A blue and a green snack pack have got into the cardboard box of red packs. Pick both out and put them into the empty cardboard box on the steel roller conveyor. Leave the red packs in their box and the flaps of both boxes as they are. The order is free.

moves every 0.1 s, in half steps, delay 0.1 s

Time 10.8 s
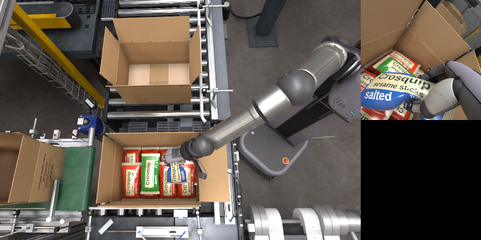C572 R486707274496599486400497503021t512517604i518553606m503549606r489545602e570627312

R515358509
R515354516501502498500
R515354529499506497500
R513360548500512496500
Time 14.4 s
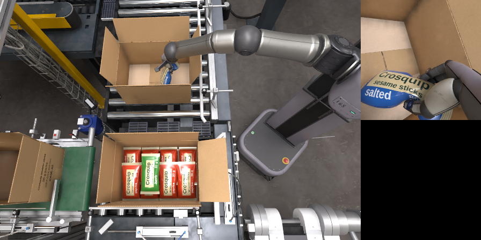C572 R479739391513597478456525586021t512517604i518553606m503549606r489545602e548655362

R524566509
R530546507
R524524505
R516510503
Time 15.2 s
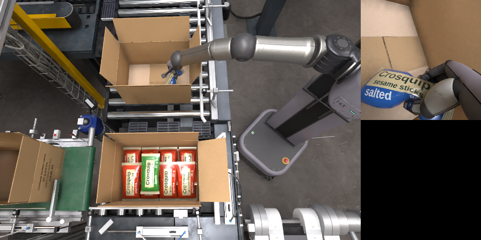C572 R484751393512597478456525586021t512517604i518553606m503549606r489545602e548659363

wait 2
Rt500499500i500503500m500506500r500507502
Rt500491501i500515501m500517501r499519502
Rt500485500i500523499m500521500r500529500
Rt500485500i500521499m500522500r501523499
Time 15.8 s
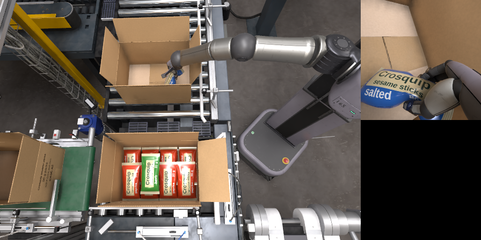C572 R484751393512597478456525586035t512513605i518561607m503559606r489556604e548659363

Rt500491500m500514499r501513499
Ri500505499r500508499
Rr500505499
Rt501500500
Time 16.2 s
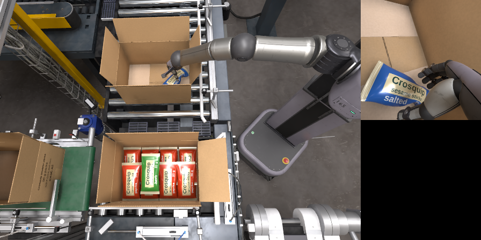C572 R484751392512597478456525586064t512501605i518578605m503577605r489576603e548659363

hold
hold
hold
hold
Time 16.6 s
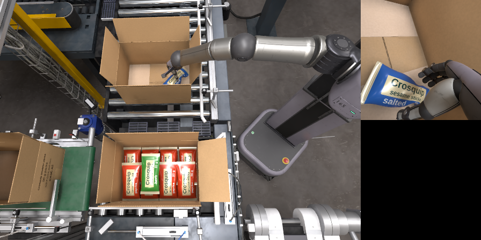C572 R484751393512597478456525586064t513501605i518578605m503577605r490578602e548659363

hold
hold
hold
R501492498t500498500i500501501m500502500r500502500
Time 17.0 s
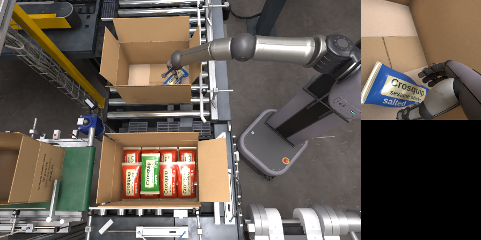C572 R484751393512597478456525586064t513501605i518578605m503577605r490578602e548659363

R499468497t500490499i500510500m500510500r500508500
R495434496t500483495i500517495m500519496r500518497e504448506
R494400493t500481492i500518492m500518494r500517496
R494376493m500514494r500513495
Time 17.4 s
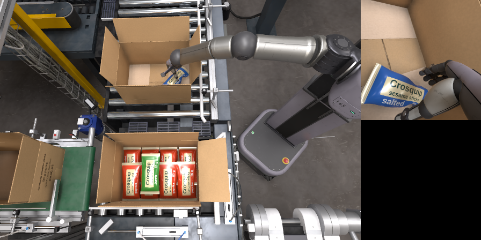C572 R483745392512597478456525586080t513488603i518591603m503590604r490590601e549652363

R496362494t499493496i500507495r500507496
R499354493i500503498
R500352491t500498499
R499352488t500500499
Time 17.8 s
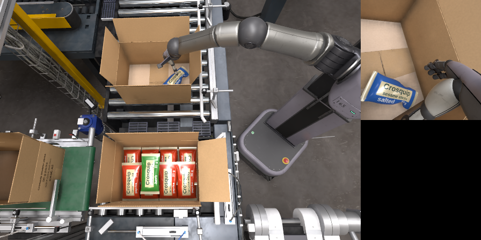C572 R482723391512597478456525586080t512479598i518600598m503600599r489600596e552636362

R499356475499496502500
R496362456499494506500
R494376429499488511500
R492394405499484515500
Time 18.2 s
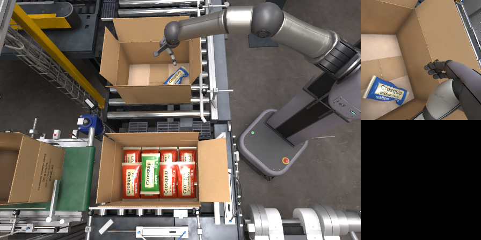C572 R481700386510597478454524585080t512479597i518599598m503600599r489600596e558623359

R488420384499480517500
R486444370499476522500
R486464361498474523500
R486476356497474525500e525474443
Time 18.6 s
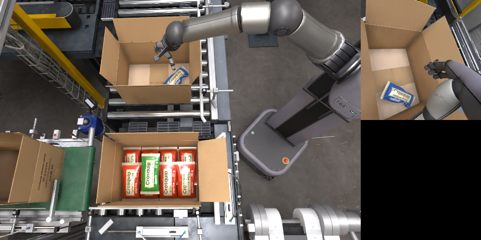C572 R478687368502598478442519579080t512479597i518599598m503600599r489600596e563614349

R487482354497474525500e523482442
R487484354497474525500e519490441
R487486354497474525500e517498435
R485486354497474525500e516504434
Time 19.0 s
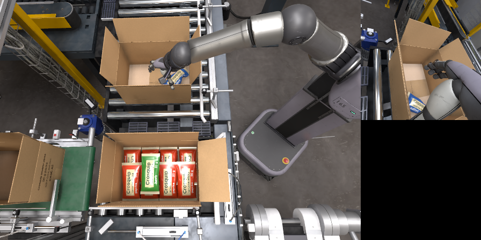C572 R475684344492597476429511569080t512479597i518599598m503600599r489600596e567612339

R485486354497474525500e515508436
R485486354499474526500
R487486354499474526500
R486486356497474525500
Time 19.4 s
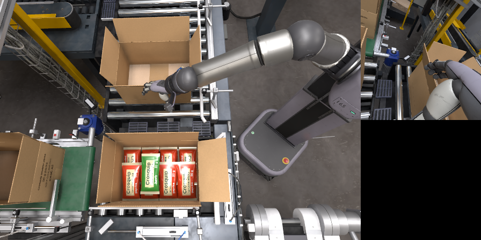C572 R472682320482595474418500558080t512479597i518599598m503600599r489600596e569614328

R486486356497474525500
R486486361497474525500
R489488369498474523500
R490488380499476522500
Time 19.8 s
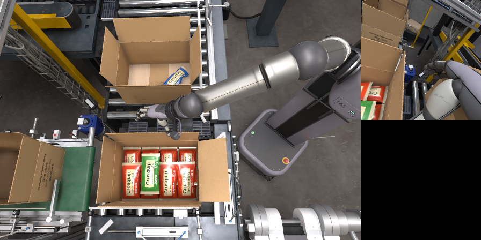C572 R469680296473591469412489545080t512479597i518599598m503600599r489600596e571620318

R492490395498480519500
R494490411497484516500
R497494441497490512500
R499494469
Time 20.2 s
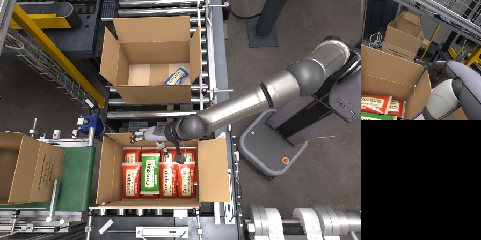C572 R467679279468588465409480535080t512479597i518599598m503600599r489600596e571626312

hold
hold
hold
hold
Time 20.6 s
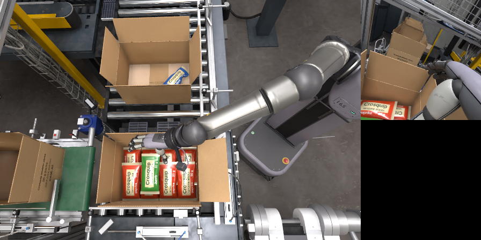C572 R466679277466587464408479534080t512479597i518599598m503600599r489600596e570626312

hold
R504504500e499506502
R504516500e499518502
R504532500e499532502
R503546499e498546499
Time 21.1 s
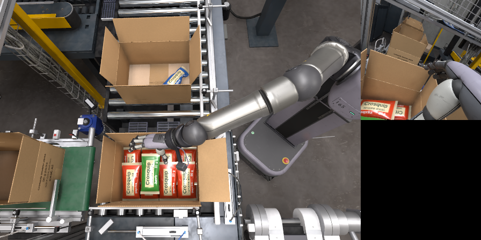C572 R466681277466587464408479534080t512479597i518599598m503600599r489600596e570629312

R503560499e499556497
R502562501e499560497
R503558499e500558500
R504552500e500556500
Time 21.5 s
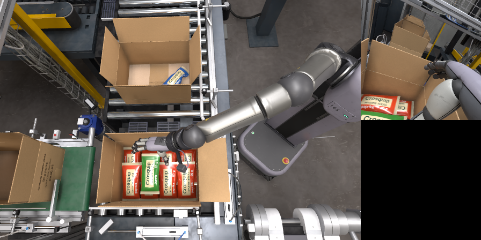C572 R466691277466587464408479534080t512479597i518599598m503600599r489600596e570638312

R504554500e500556500
R504552500e500556500
R503554499e500558500
R503552499e500556500
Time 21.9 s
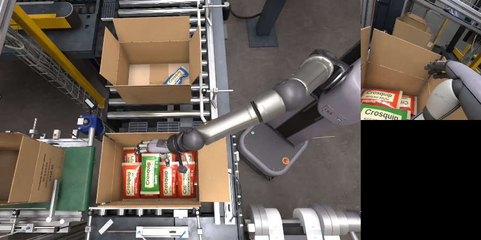C572 R466701277466587464408479534080t512479597i518599598m503600599r489600596e570647312

R503552499e500556500
R504552502e500554500
R504552502e500554500
R503548499e499552502
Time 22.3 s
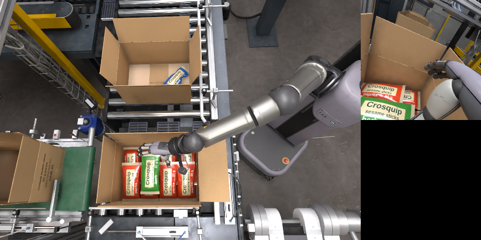C572 R466710277466587464408479534080t512479597i518599598m503600599r489600596e570657312

R503538499e500548504
R503522499e500534504
hold
hold
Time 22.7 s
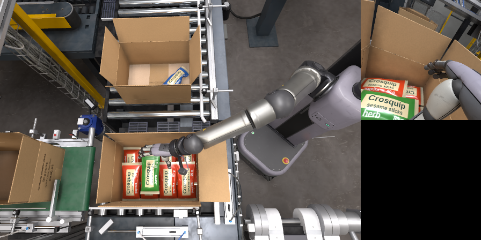C572 R466715277466587464408479534080t512479597i518599598m503600599r489600596e570663312

hold
hold
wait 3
R490524493502498501500t500502501i500498501m500499500r500499500
R476552484t500506503i500496502m500497501
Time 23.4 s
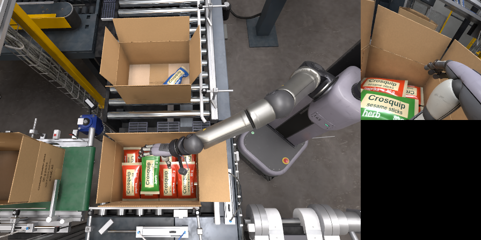C572 R466716276466587464408479534080t512480597i518599598m503600599r489600596e570664312

R462580478502498501500t500501500i500499500m500499500
R458592476501498503500t500499500
R465594481i500502499m500501500
R477590487
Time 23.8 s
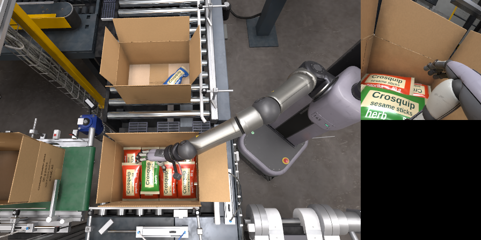C572 R459730273466587465408478533080t512481598i518598598m503599599r490599596e563680312

R490580493499498502500
R497572496
R501560498
R503548499
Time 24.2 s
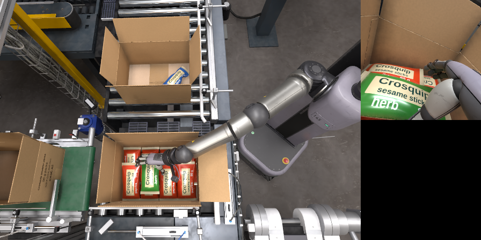C572 R458743272466587464408478532080t512480598i518599598m503600600r490599596e560692313

R503530499
hold
hold
hold
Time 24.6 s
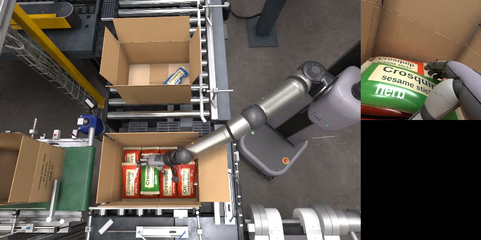C572 R458747272466587464408478532080t512480598i518599598m503600600r490599596e560696313

hold
Rt500503502i500497503m500496503r500498502
Rt500512506i500489507m500488506r500490506
Ri500487506m500488505r500489506
Ri500484504m500487503r500488504
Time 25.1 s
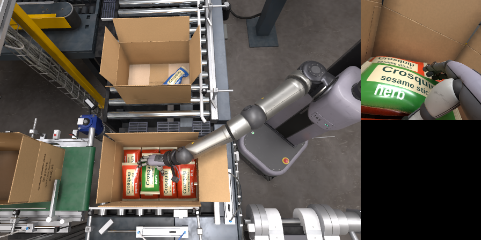C572 R458747272466587464408478532080t512488603i518590604m503590604r490592601e560696313

Rt500512502i500489502m500489501r500489501
Ri500490500m500487500r500488500
Ri500487500m500488500r500488500
Rt500507500i500488500m500488500r500488500
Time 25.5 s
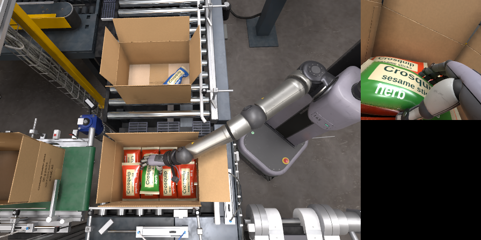C572 R458747272466587464408478532064t512499605i518576605m503576605r490578602e560696313

Rt500511500i500494500m500495500r500489500
Rt500511500i500495500m500495500r500495500
Rt500501500i500499500m500499500r500493500
Rt500503500i500495500m500497500r500493500
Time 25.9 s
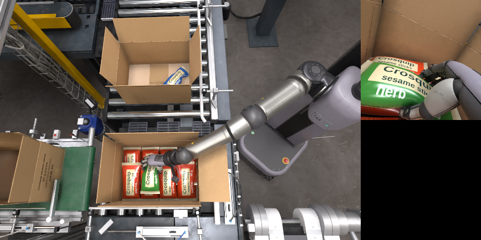C572 R458747272466587464408478532050t513506605i518569605m503569605r489569602e560696313

Rt500508500i500492500m500495500r500492500
Rt501512499i500491499m500495499
Rt501511499i500492499m500495499r500495500
Rt500511499i499492499m500495499r500494500
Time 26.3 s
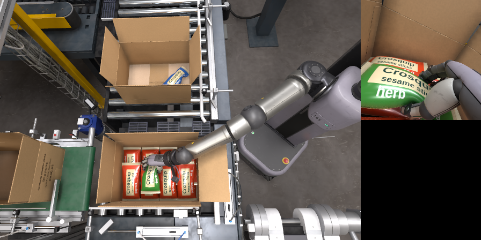C572 R458747272466587464408478532038t513512604i518562605m503564605r489563602e560696313

Rt500506500m500495500r500494500
Rt500504500i500495500r500494500
Rt500502500m500497501r500494500
hold
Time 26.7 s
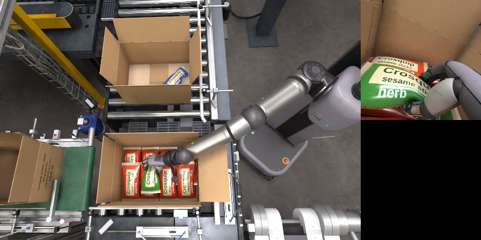C572 R458747272466587464408478532032t513514604i518558605m503560605r489557603e560696313

Rt500502500m500498500r500495499
Ri500497500
Rt500502500
Rm500499500r500497500
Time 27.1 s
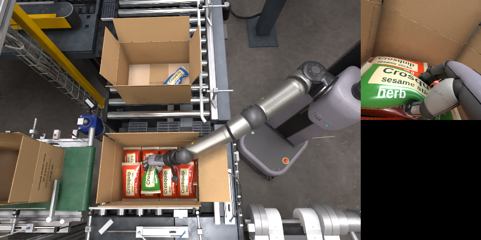C572 R458747272466587464408478532031t513513605i518558605m503558605r489554602e560696313

R502494501
R502484501e499488502
R502470501m500499500r501497499e499474502
R504454500e500456500
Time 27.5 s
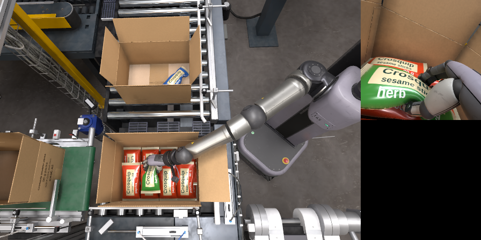C572 R457745272466587464408478532031t513513605i518557606m503557605r489553603e560694313

R504440500e501444498
R504434500e501438498
R504438500e501442498
R503448499e500452500
